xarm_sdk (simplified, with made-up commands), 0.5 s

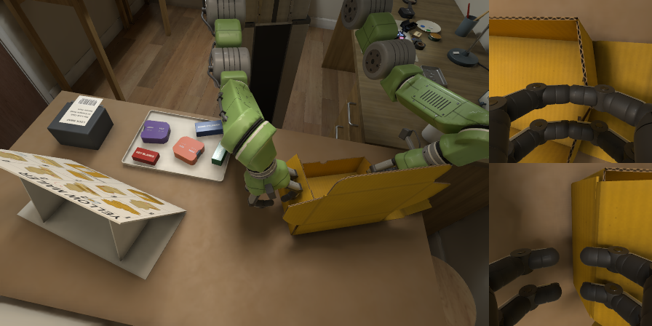R 540 -152 78, 1 34 -94, 4 94 34, 17, tips 18 -17 131, 18 16 131, -18 16 131, -18 -17 130. L 541 128 61, -20 -35 -92, -4 94 -35, 0, tips 19 4 129, 18 -6 130, -18 -6 129, -18 4 129. Base. Camera 802 -322 642, -54 17 -82, 21 98 6
right.set_servo_cartesian([539.8, -152.1, 77.9, 159.9, -0.1, 177.6])
right.set_gripper_position(115)
right.move_thumb(18.4, -16.8, 130.8)
right.move_index(18.4, 16.3, 130.6)
right.move_middle(-18.4, 16.3, 130.6)
right.move_ring(-18.4, -16.5, 130.5)
left.set_servo_cartesian([541.1, 127.6, 60.9, -159.2, -11.8, 178.1])
left.set_gripper_position(0)
left.move_thumb(18.8, 4.0, 128.7)
left.move_index(18.4, -5.7, 129.5)
left.move_middle(-18.4, -6.2, 129.4)
left.move_ring(-18.4, 4.1, 129.0)
base.move(0.0, 0.0, 0.0)

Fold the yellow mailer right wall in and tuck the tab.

right.set_servo_cartesian([541.9, -114.4, 68.9, 159.5, -0.2, 177.6])
right.set_gripper_position(117)
right.move_thumb(18.4, -16.7, 130.8)
right.move_index(18.4, 16.8, 130.5)
right.move_middle(-18.4, 16.8, 130.2)
right.move_ring(-18.4, -16.6, 130.2)
left.set_servo_cartesian([538.8, 126.5, 53.5, -158.9, -12.1, 178.0])
left.set_gripper_position(2)
left.move_thumb(19.0, -6.9, 120.8)
left.move_index(18.4, 14.4, 115.6)
left.move_middle(-18.4, 12.8, 116.3)
left.move_ring(-18.4, -14.0, 116.9)
base.move(-0.1, 0.0, 0.0)
